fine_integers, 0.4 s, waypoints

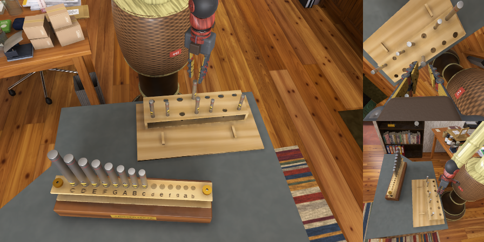R 446 -53 183, 0 0 -100, -84 -54 0, 30. Camera 1012 -478 860, -49 32 -81, 52 85 2
44586,-5265,18315,27557,-14990,-11,2968

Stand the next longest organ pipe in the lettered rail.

44791,-5551,15156,27549,-15001,-9,2969
